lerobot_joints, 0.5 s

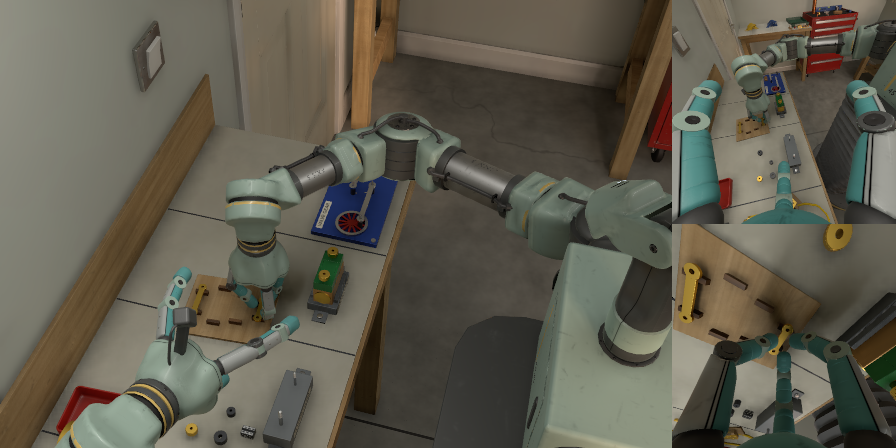R joints 81 32 -78 91 -139 121 11, 542 -165 36, 0 0 -100, -100 -9 0, 16, tips 0 -16 147, 14 8 146, -14 8 147. L joints 70 30 -22 92 -97 112 -131, 474 93 340, -16 -93 -34, -91 0 42, 142, tips 0 82 147, 71 -41 147, -71 -41 147. Torso joints 342. Camera 202 615 1158, 18 -65 -74, -96 -27 1
{"right_j1.pos": 81.0, "right_j2.pos": 31.6, "right_j3.pos": -77.6, "right_j4.pos": 90.6, "right_j5.pos": -139.2, "right_j6.pos": 120.6, "right_j7.pos": 11.3, "right_grip.pos": 11, "right_thumb_x.pos": 0.0, "right_thumb_y.pos": -16.4, "right_thumb_z.pos": 146.7, "right_index_x.pos": 13.5, "right_index_y.pos": 7.7, "right_index_z.pos": 146.4, "right_middle_x.pos": -13.7, "right_middle_y.pos": 7.8, "right_middle_z.pos": 146.7, "left_j1.pos": 70.2, "left_j2.pos": 30.5, "left_j3.pos": -21.9, "left_j4.pos": 92.2, "left_j5.pos": -96.8, "left_j6.pos": 112.2, "left_j7.pos": -131.0, "left_grip.pos": 100, "left_thumb_x.pos": 0.0, "left_thumb_y.pos": 82.0, "left_thumb_z.pos": 146.6, "left_index_x.pos": 71.1, "left_index_y.pos": -41.0, "left_index_z.pos": 146.5, "left_middle_x.pos": -71.1, "left_middle_y.pos": -41.0, "left_middle_z.pos": 146.5, "t1.pos": 342.4}

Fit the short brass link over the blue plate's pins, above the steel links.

{"right_j1.pos": 80.5, "right_j2.pos": 31.5, "right_j3.pos": -77.6, "right_j4.pos": 90.5, "right_j5.pos": -139.4, "right_j6.pos": 120.1, "right_j7.pos": 11.4, "right_grip.pos": 7, "right_thumb_x.pos": 0.0, "right_thumb_y.pos": -11.4, "right_thumb_z.pos": 146.7, "right_index_x.pos": 9.5, "right_index_y.pos": 5.7, "right_index_z.pos": 146.4, "right_middle_x.pos": -9.7, "right_middle_y.pos": 5.8, "right_middle_z.pos": 146.7, "left_j1.pos": 70.2, "left_j2.pos": 30.5, "left_j3.pos": -21.9, "left_j4.pos": 92.2, "left_j5.pos": -96.8, "left_j6.pos": 112.2, "left_j7.pos": -131.0, "left_grip.pos": 100, "left_thumb_x.pos": 0.0, "left_thumb_y.pos": 82.0, "left_thumb_z.pos": 146.6, "left_index_x.pos": 71.1, "left_index_y.pos": -41.0, "left_index_z.pos": 146.5, "left_middle_x.pos": -71.1, "left_middle_y.pos": -41.0, "left_middle_z.pos": 146.5, "t1.pos": 342.4}
